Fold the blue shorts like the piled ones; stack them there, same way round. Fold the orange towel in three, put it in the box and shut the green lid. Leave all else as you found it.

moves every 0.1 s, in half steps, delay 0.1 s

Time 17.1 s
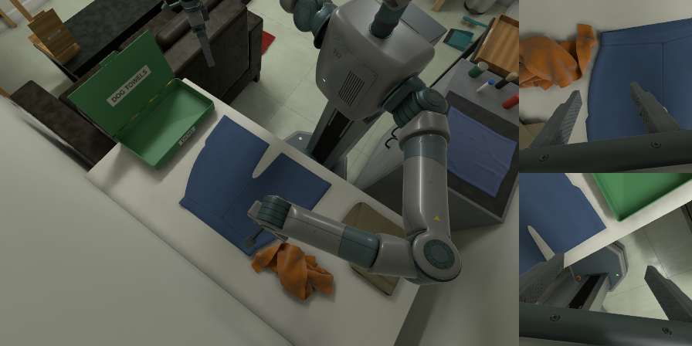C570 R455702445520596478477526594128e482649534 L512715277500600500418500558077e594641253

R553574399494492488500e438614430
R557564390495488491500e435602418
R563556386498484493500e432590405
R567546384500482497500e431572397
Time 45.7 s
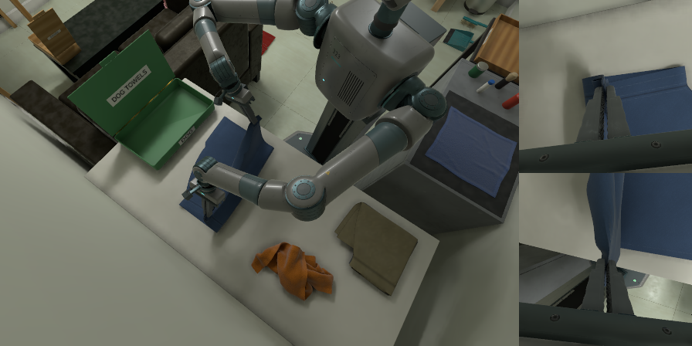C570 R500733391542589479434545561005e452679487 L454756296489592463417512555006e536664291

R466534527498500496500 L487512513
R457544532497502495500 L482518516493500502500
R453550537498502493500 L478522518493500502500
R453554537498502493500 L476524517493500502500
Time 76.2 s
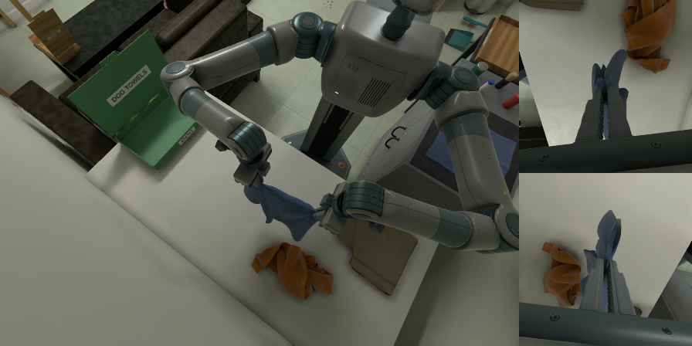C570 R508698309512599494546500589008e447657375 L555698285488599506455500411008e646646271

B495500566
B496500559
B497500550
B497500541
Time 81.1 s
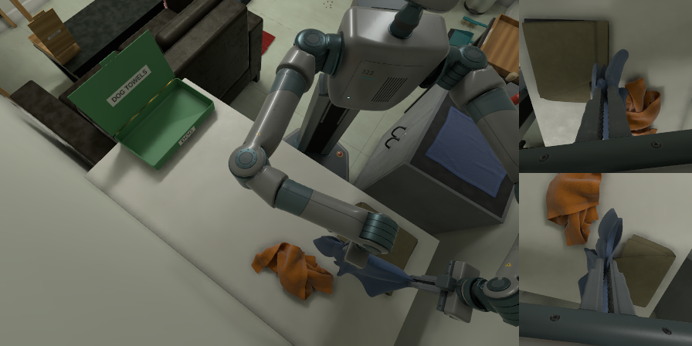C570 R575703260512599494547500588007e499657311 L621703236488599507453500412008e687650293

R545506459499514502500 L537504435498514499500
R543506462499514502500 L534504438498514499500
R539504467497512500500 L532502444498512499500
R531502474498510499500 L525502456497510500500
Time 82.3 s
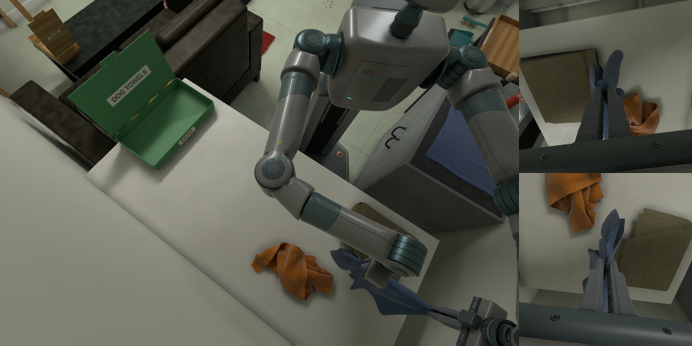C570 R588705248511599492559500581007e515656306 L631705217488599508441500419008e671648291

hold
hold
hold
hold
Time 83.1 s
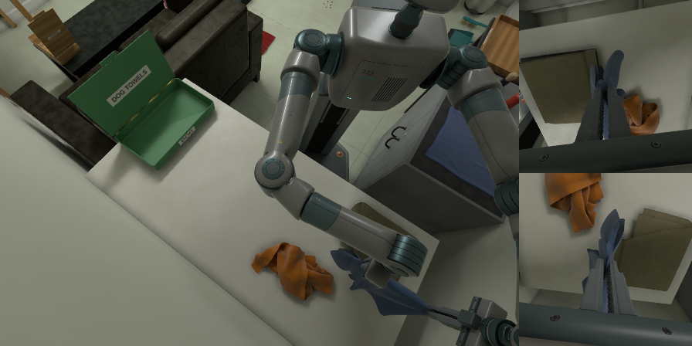C570 R588705248511599492559500581007e515656306 L631705217488599508441500419008e672648291

hold
hold
hold
hold
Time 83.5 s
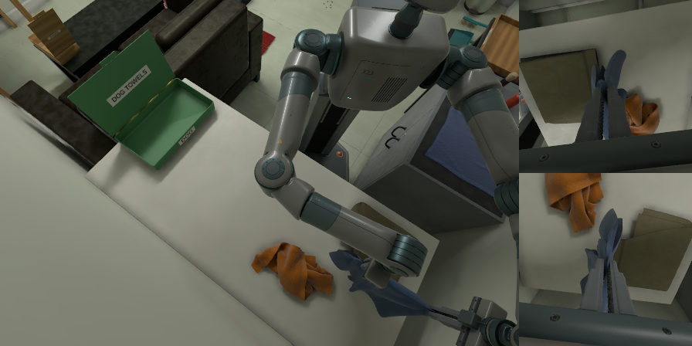C570 R588705248511599492559500581007e515656306 L631705217488599508441500419008e672648291

hold
hold
hold
hold
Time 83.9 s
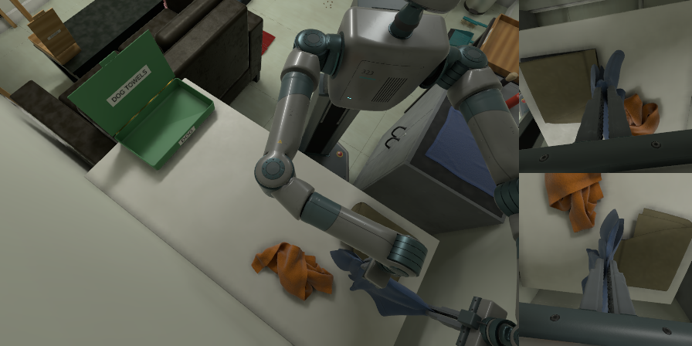C570 R588705248511599492559500581007e515656306 L631705217488599508441500419008e672648291

hold
hold
hold
hold
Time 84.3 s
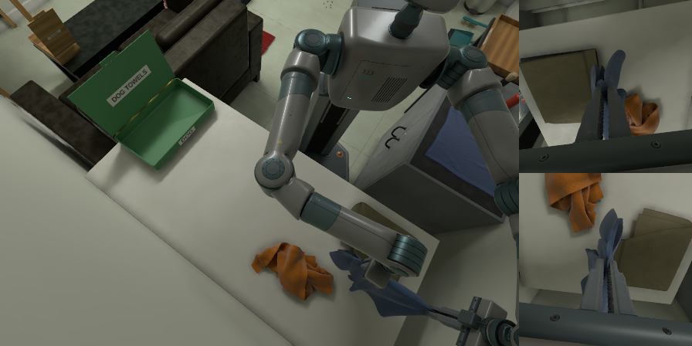C570 R588705248511599492559500581007e515656306 L631705217488599508441500419008e672648291

R503508510 L504508511
R506518515 L509518517
R514530524499500502500 L516530525497500500500
R519534531498500503500 L521534532496500502500
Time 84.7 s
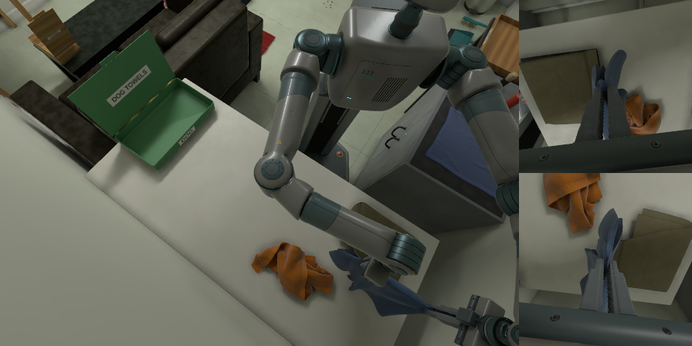C570 R589707250511599492559500581007e515657306 L632707218489599508441500419008e674649291

R526536538495500503500 L526536538495500503500
R528534542493500505500 L529536544493500505500
R526534544493500505500 L528534545493500505500
R525536543492500507500 L528536545493500505500
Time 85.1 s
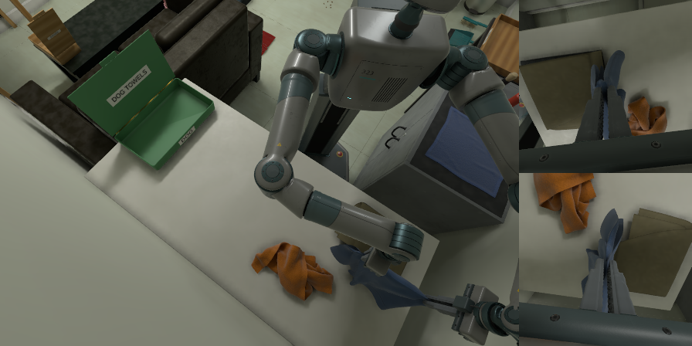C570 R593714255509599489559504581007e514661306 L636713224487599505441496419008e687654293

R523538541493500505500 L526538544493500505500
R523540539493500505500 L524540540492500507500
R523542539493500505500 L524542540492500507500
R523542539492500507500 L523542539492500507500
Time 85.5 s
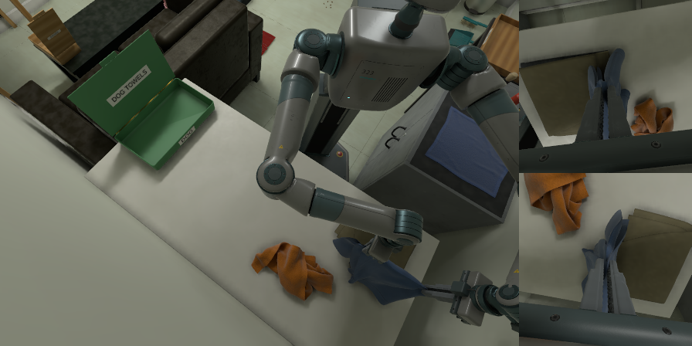C570 R597720261506599485558509581007e516664306 L640720230484599500441491419008e701659297

R523540539492500507500 L524542540493500505500
R524538540492500507500 L524540540493500505500
R524538540493500505500 L526538541493500505500
R524536540492500504500 L526536541492500507500
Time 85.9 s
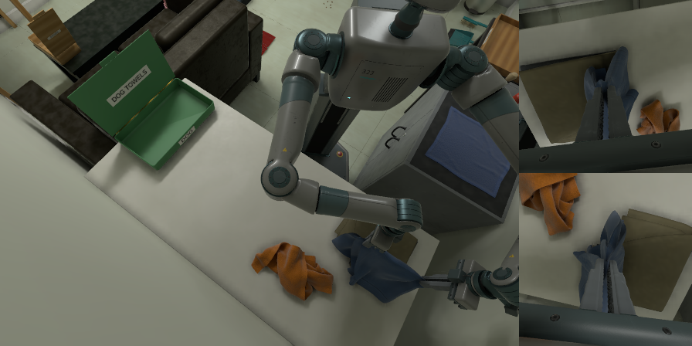C570 R602727267502598480558515580007e518668306 L644727236481598496442485420008e712664303

R522534540493500505500 L524534540493500505500
R521528537493500505500 L521528537493500505500
R516524531495500503500 L516522531495500503500
R511516524 L513516523
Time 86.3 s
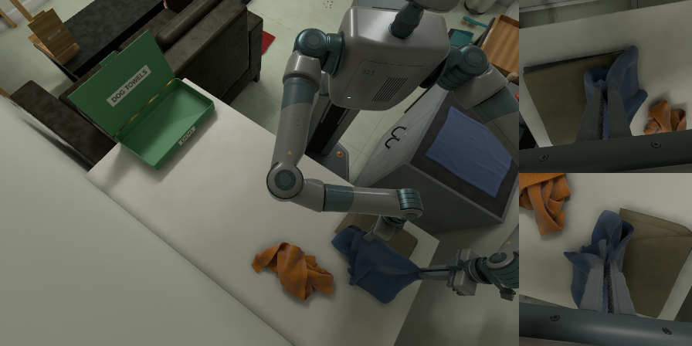C570 R606733273500597476557519579007e522671305 L649733242478597492442480421008e721669309

R506510515
R501504508499500502500 L501502508
L499498504
hold
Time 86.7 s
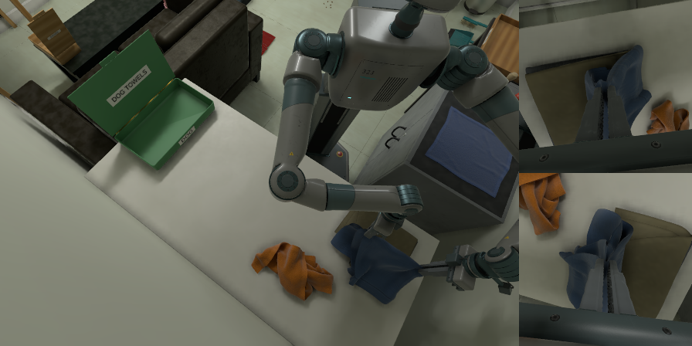C570 R607735275499597475557521579007e523673305 L650735244477597491443479421008e725670311

R499496504
hold
hold
hold
R495496503 L496498502
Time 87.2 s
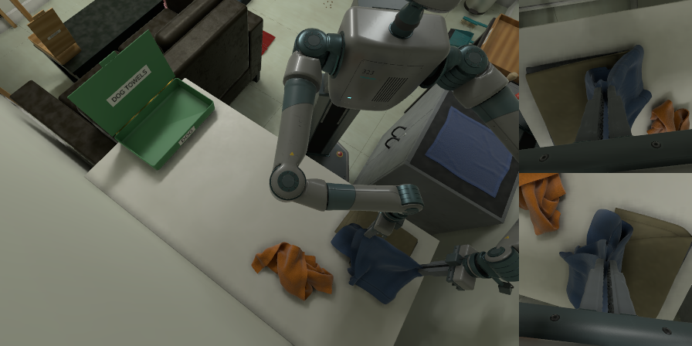C570 R607735276499597475557521579007e524673305 L650735244477597491443479421008e725670311

hold
hold
R496498502
hold
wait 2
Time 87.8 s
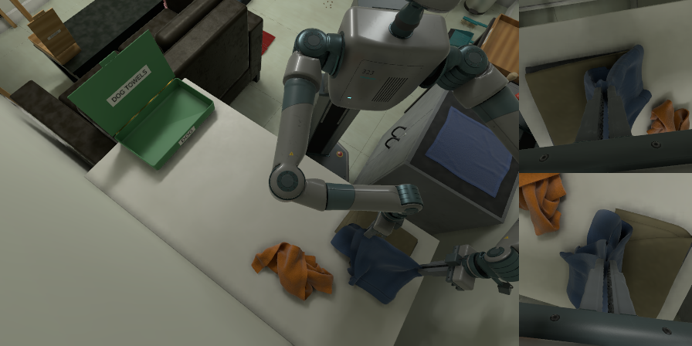C570 R607735275499597475557521579007e523673305 L650735244477597491443479421008e725670311

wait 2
R503506512499500502500 L504504511496500502500
R508514522496500502500 L509514520495500503500
R515526532495500503500 L516524531493500505500
R520532539493500505500 L521532537493500505500
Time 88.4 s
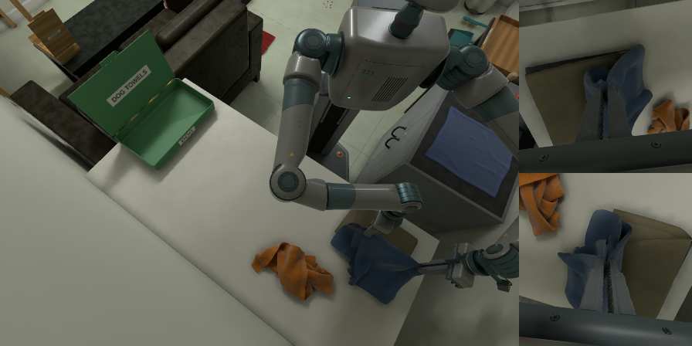C570 R608737277498597474557522579007e524674305 L651737246476597490443477421008e727671313

R522538543492500507500 L523538541491500505500
R522540543489500507500 L523540541491500505500
R523542541489500507500 L523542541491500505500
R523542541489500507500 L523542541491500508500
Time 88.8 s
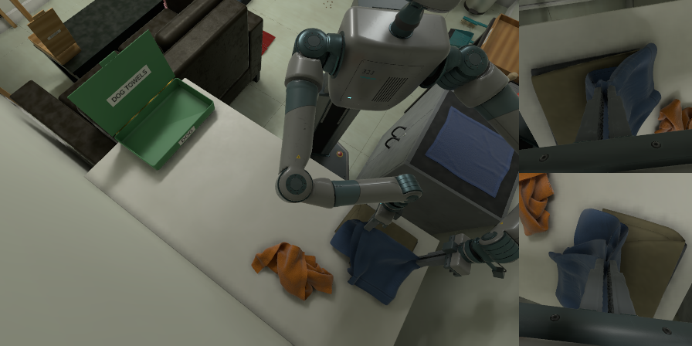C570 R612743284495595469556528578007e529678305 L655743252473595485444472422008e734674320

R522544540489500507500 L524544540489500507500e541516548
R523544539489500507500 L524544540489500507500e539512547
R523544539489500507500 L523544539489500507500
R523546539491500508500 L523544539489500507500
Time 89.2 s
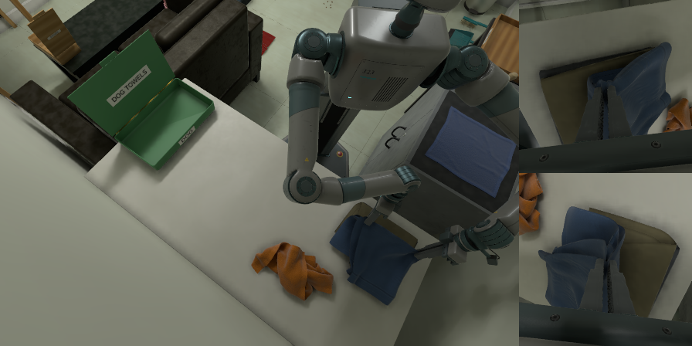C570 R616751290491593464555535576007e536683306 L659751258469593480445465424008e741677328

R523544539488500508500 L523544539488500508500
R521544537488500508500e559516506 L524544537488500508500
R523546539488500508500e564500503 L524546537488500508500
R523544536488500508500e563500504 L523546536488500508500
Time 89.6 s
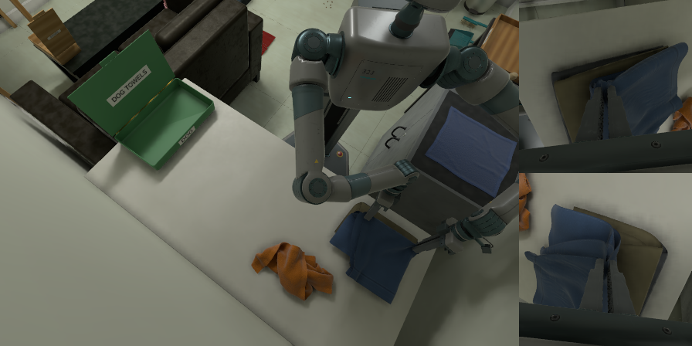C570 R620759296487590458553542573007e545688307 L663759264464590474447458427008e748679336

R519544533489500507500e559512509 L521544535489502507500
R516540531489500507500 L519538531489500507500
R513532526492500507500 L514530524491500505500
R509522520493500505500 L511522522493500505500
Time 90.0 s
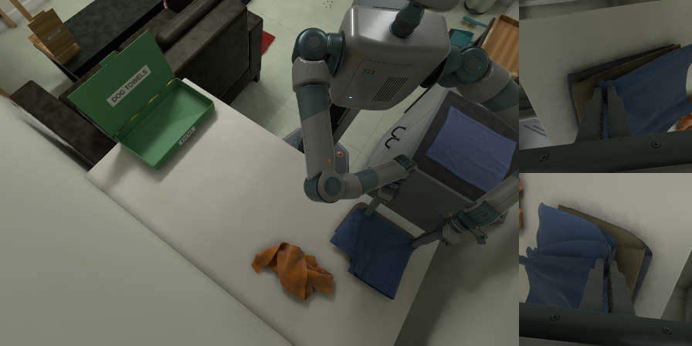C570 R623766301483586452551549570007e555689308 L667766269460586469449451430008e752681344

R506514512 L506514515
hold
hold
L500508503501500498500
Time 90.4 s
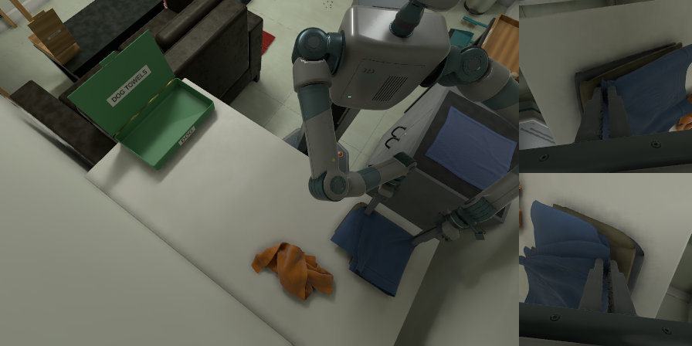C570 R625768303481584450550552569008e559691309 L668768271458584466450447431008e754681348

hold
hold
R504496511 L507500511
R511490519 L512494517
R511490519 L512494517
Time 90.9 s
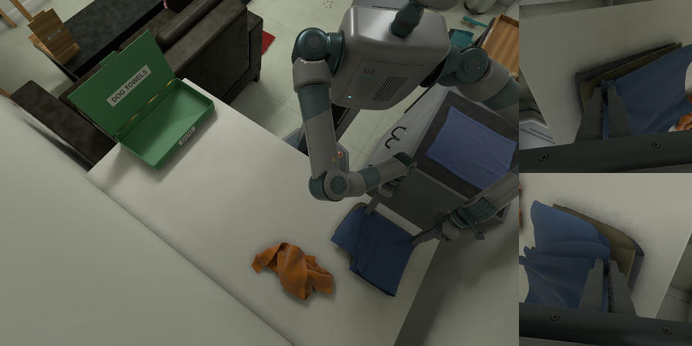C570 R625768303481584450550552569008e560691309 L668768271458584466450447432008e754681348

L508496512
hold
hold
hold
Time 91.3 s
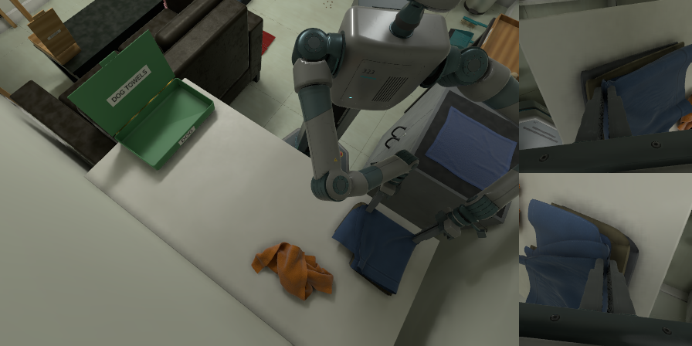C570 R626767305481585450550552569007e561691310 L669767273458584467450448431008e756680350

hold
hold
hold
R499498502500500500521 L499498502500500500521
R500496503 L500496503
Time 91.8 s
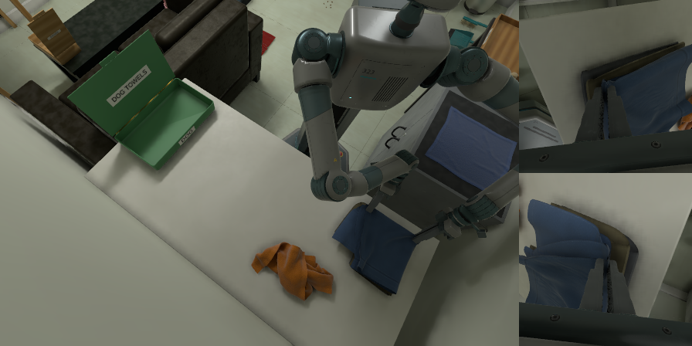C570 R626767305481585450550552569007e561691310 L670767273458585467449448431008e756680350

R500494503 L500494503
R500492503
L498492503
R501486506e505488497 L499486507501500498500
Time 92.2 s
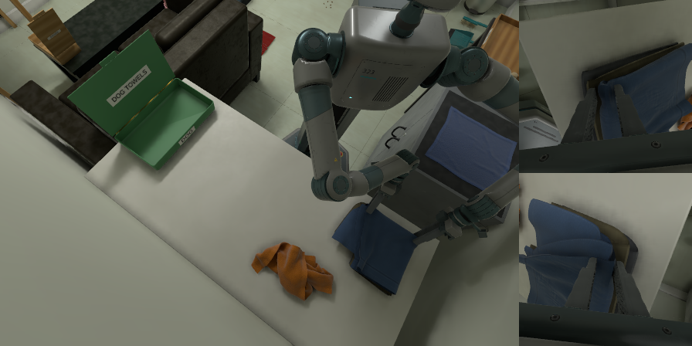C570 R627767305481585450550552569028e561691310 L670767273458585467450448431029e756680350

R504476511501500498500e511472493 L503474512
R511456519504500498500e517452488 L509456520504500498500
R513440526507500495500e513448487 L514440524507500495500
R509430517512502492500 L509430517512500492500
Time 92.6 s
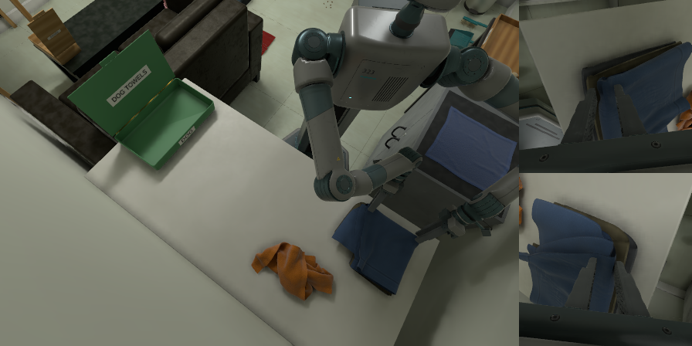C570 R628762307482586451551550570028e563687309 L671762275459585468449450430029e757678352

R498428503517502488500 L498426503517500488500
R485430483520500485500 L482428483520500485500
R474430469521500483500 L474430469522500485500
R468432459521500483500 L470432461522500485500
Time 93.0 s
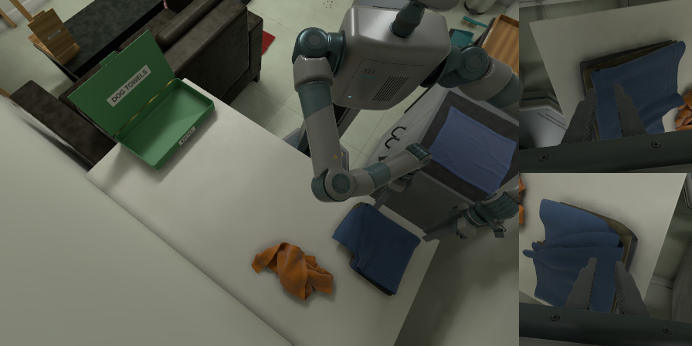C570 R628751306488591460554540574028e558679306 L671751275465591476446459426029e756674349

R466432455522500485500 L467430458521500483500
R468434457521500486500 L467432458521500483500
R467436458520500485500 L467434458520500485500
R467438458518500487500 L467438458520500485500
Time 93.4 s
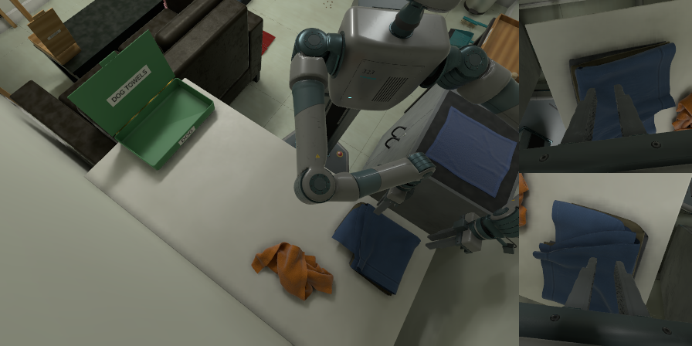C570 R622740299496596471557526578028e543673303 L666740268473596488443474422029e748672335

R467440458518500487500 L465438457518500487500
R466442455518500487500 L464440456517500485500
R466444455517500485500 L465442454516500487500e423468423
R465448457516500487500 L465446457516500487500e421464426
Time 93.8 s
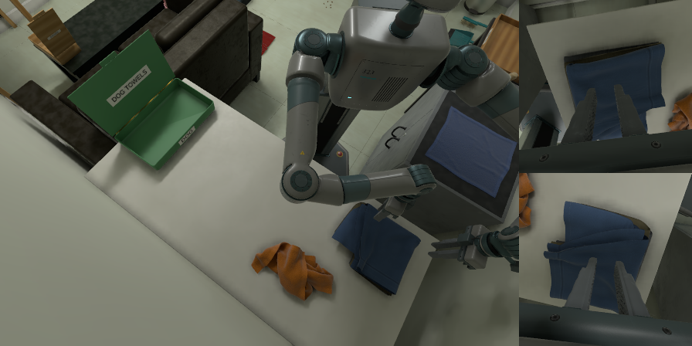C570 R617730291503598482558513580028e531669303 L660730260481598498442487420029e737668321

R467452461514500488500 L468452459514500488500
R473460466512500492500 L475462467513500490500
R480470474509500492500 L479470475509500492500
R488482486 L487482487
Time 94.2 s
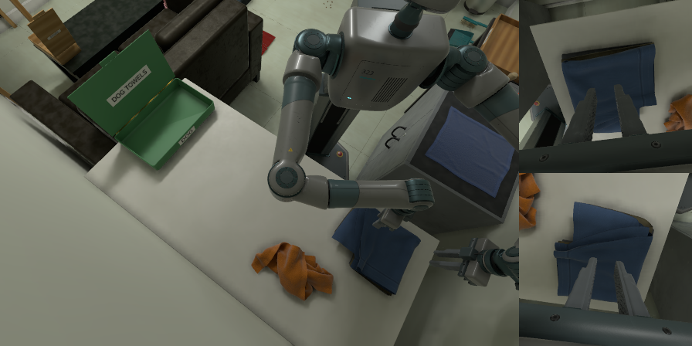C570 R612723285510599490559502581028e523666304 L656723253487599507441498419029e725663310

L494490495
L497494500
R498496503
hold
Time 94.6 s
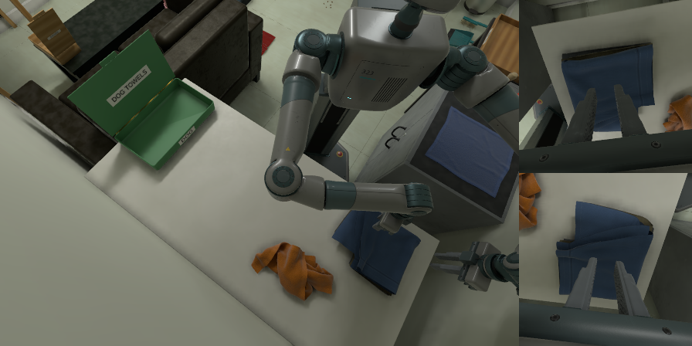C570 R611722283512599492559500581028e521665305 L655722252489599508441500419029e721661308

hold
hold
R473500502500500503517 L477500513496500502516
R446500500499500504500 L457500525493500502500
R414500498498500506500 L432504538488498503500
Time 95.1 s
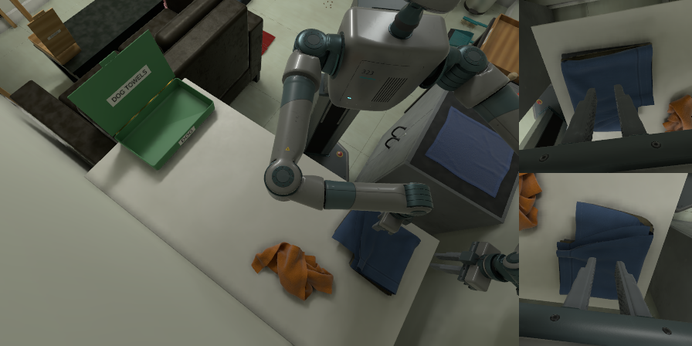C570 R611721283511599492559500581045e520665305 L654722252489599508441499419034e721661308

R391500495498500506500 L414506544483498505500
R380502494497500508500 L403510548481498505500
R377504491497500508500 L400514548481498505500
R379506488498500509500 L400516545481498505500
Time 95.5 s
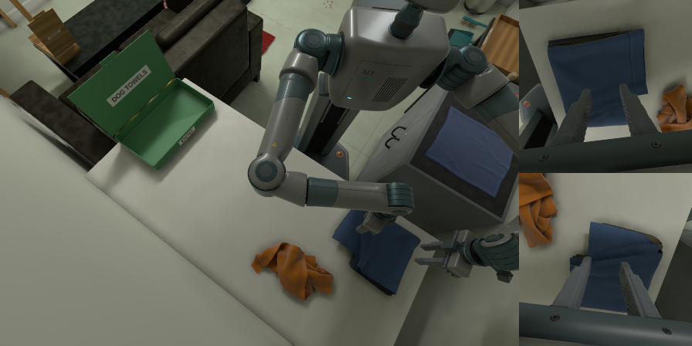C570 R595722282508599490559503581045e507665309 L642723258487599499442491419045e720663307

R382506485498500509500 L402520542482498506500
R383508483498500509500 L402524540482498506500
R384508482498500509500 L404526536482498506500
R387510481498500509500 L406526535481498505500
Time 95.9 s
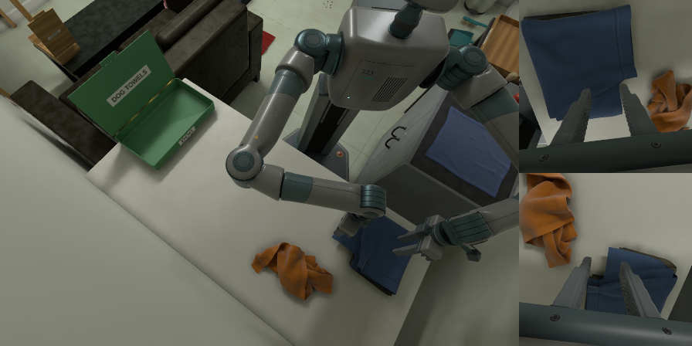C570 R575723279503599489558507581045e493664315 L625726265484598488444481420045e715666304

R389512478498500509500 L408526532481498505500
R393512476497500508500 L408530529481498505500
R396514473497500508500e447492537 L410530526481498505500
R398516470497500508500e449498539 L410532523481500508500
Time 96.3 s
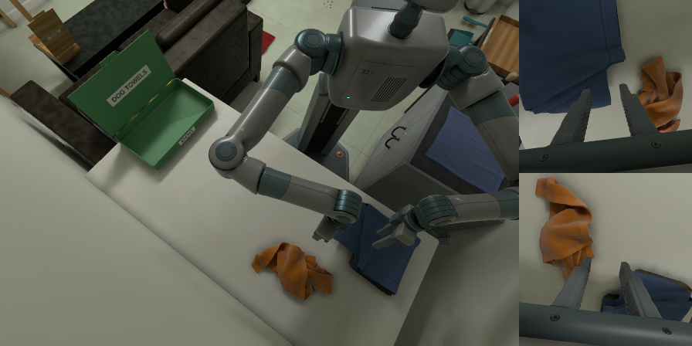C570 R557725276499599488558511581045e482664322 L610731270482596477445471422045e706671300

R400520469497500508500e457502535 L410536520481500511500
R404526467e460508534 L411540519482500513500
R405534465498500506500 L412546517482500513500
R407542462498500506500 L415550514482500513500
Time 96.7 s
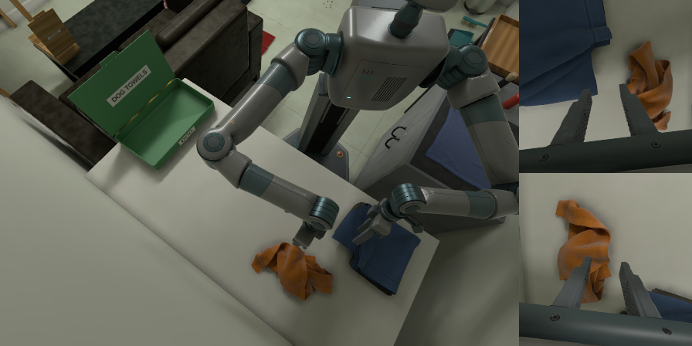C570 R540729270495599486557514581045e473664328 L595737273477592467447460425045e695678298

R409548461498500506500 L415556514483500512500
R410554456496500505500 L416558510482500513500
R411560455496500505500 L417562508482500513500
R413566451495500506500 L418566506482500513500
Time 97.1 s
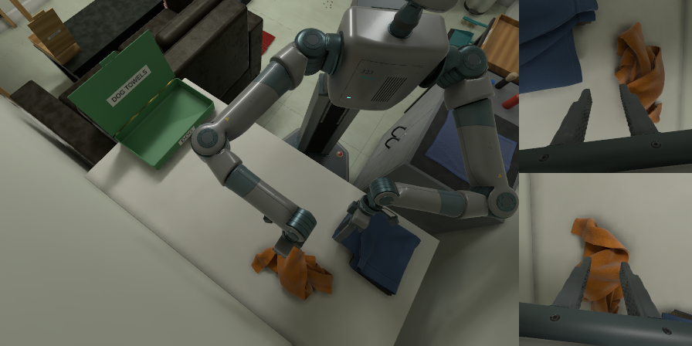C570 R525737263493599486557516581045e469667333 L580747275471586458450449429045e685688298

R418568452 L421568506482500513500
R423566452496500505500 L426568503483502512500
R432562454496502505500 L434564499486500512500e450558521
R446552462 L447552499487500510500
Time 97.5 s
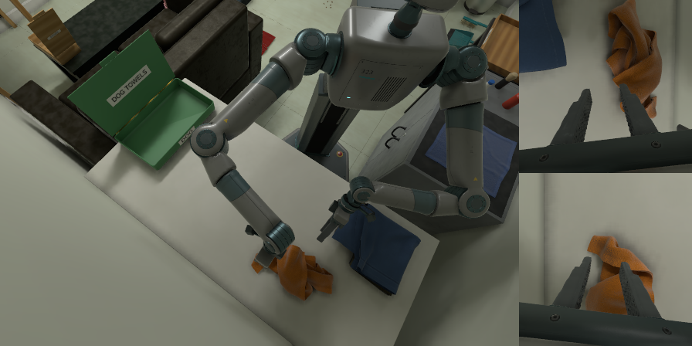C570 R510748255490598484556518581045e468672335 L567758275465579450454439435045e675700301

R461538472498500503500 L460540499491500508500
R477522484498500503500 L476524501
R491508493
hold
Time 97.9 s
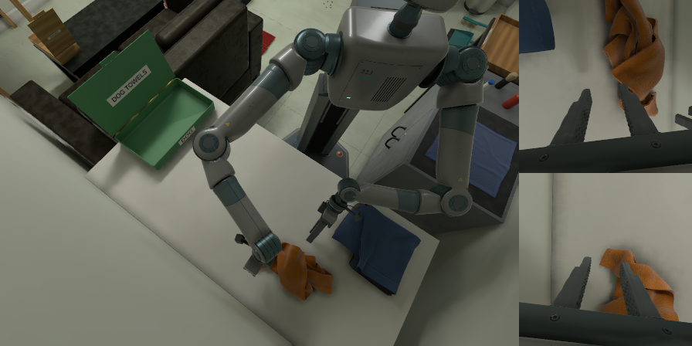C570 R502756249489598483556520580045e469675334 L559766275462575446457434439045e669707303

hold
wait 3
R504496501 L504498501
R506496499
hold
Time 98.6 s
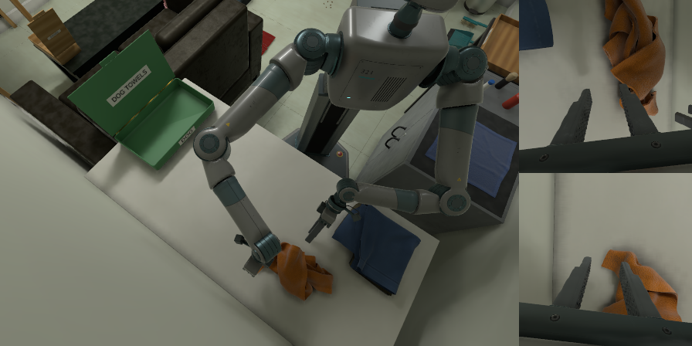C570 R502756249488598483556521580045e469675334 L559766275462575446457433439045e669708304

L504498501
hold
hold
hold
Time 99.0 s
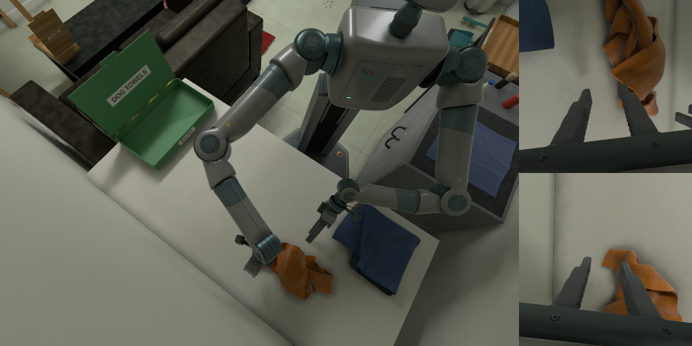C570 R502756249488598483556521580045e469675334 L559766275462575446457433439045e669708304

R503498502502492501494 L502492504501494506484
R504498501505484504500 L503486505504486511500
R505498497508476503500 L502480507509476517500
R507500495509470505500 L502474507511470522500
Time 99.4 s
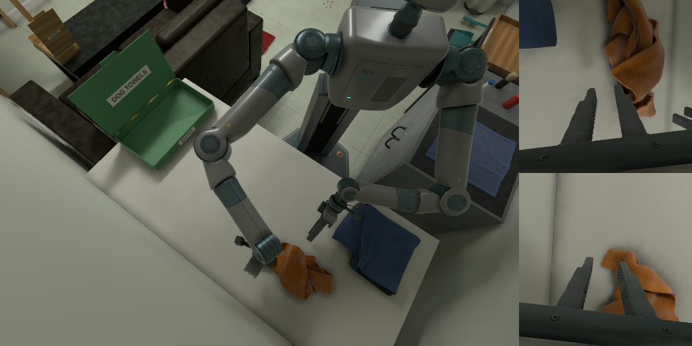C570 R503756249488598483552520583039e470675334 L559765275461574445463433436029e669708304

R507500495509466505500 L504476508513466526500
R507502495508464506500 L502476507513466526500
R505502497508464506500 L503478505512466527500e499526517
R505504497508464506500 L502480504512466527500e496508505
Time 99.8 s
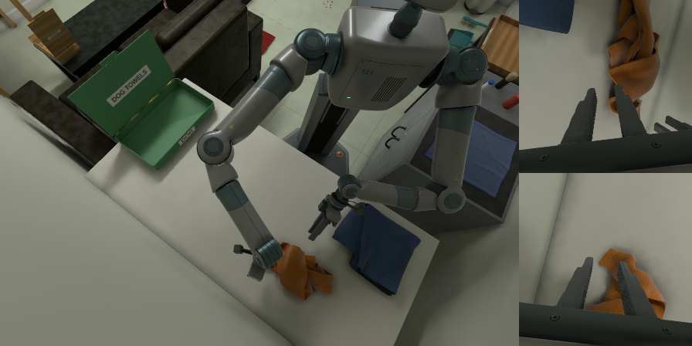C570 R503757247488598486534517592039e472675331 L559762276462573443485435426029e670713307

R505506497511464506500 L502484504514464527500e495490493
R507506495511464506500 L500484503514464527500e494478485
R507506495511464506500 L500486503514464527500e491474483
R505506497508464506500 L500488503513466526500e491474483
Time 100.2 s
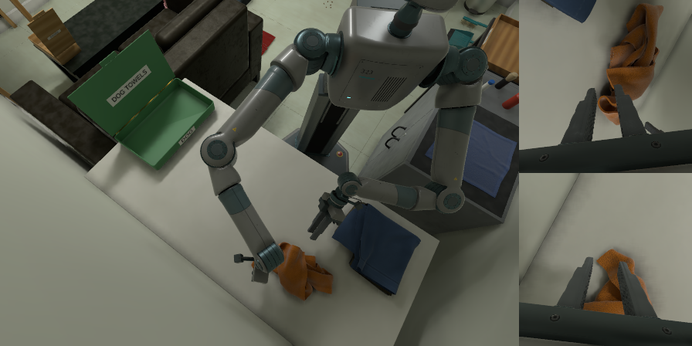C570 R504758246487599489514512598039e475674329 L559759276462572441510440420029e669713307

R505506497508464506500 L500490503513466526500e490474484
R507508498508464506500 L500492503514466527500e490476487
R507508498509464505500 L500494503514464527500e490478487
R505508497511464506500 L500496503514464527500e489480488
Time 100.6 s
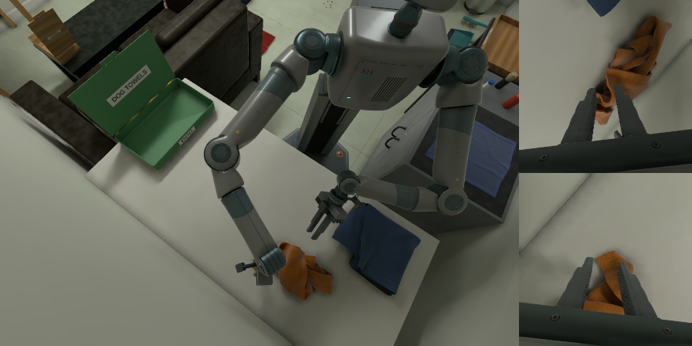C570 R505760245486599491493508599039e477674327 L559758276463571439535450421029e667709304

R505508497511464506500 L500498500513464526500e487484490
R507510495509464507500 L498498496513466526500e486486492
R505512497508464506500 L495504491514466527500e485490493
R505514497508464506500 L491506485514466527500e483494496
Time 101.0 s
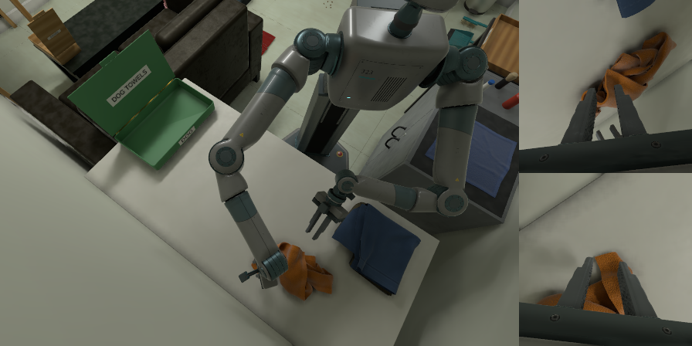C570 R505762245484599494472501596039e480675324 L558758276465570438557463427029e665706303

R504514498509464505500 L489510478514464527500e480498499
R504516498511464506500 L487512474513464526500e479502501
R504518498511464506500 L484516469513466526500e478506503
R507520498508464506500 L482516468512466527500e476508504
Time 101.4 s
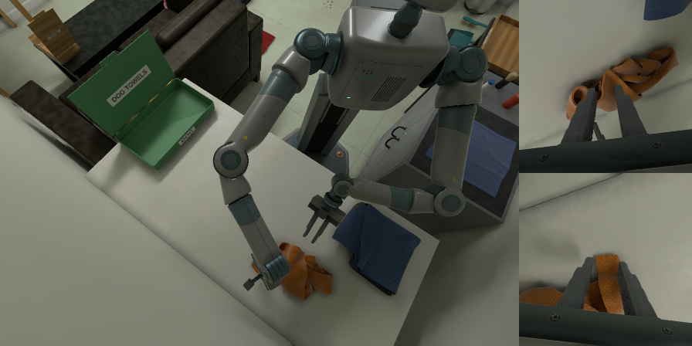C570 R505765244483598496453495588039e484675322 L556760272468570437575479438029e662706303

R506520499508466506500 L482518465513468526500e478510505
R504518498506468505500 L485518468511470524500e479510507
R504514498506474505500 L487516474511476519500e479510507
R504510501505480504500 L491512480507482513500e483506505
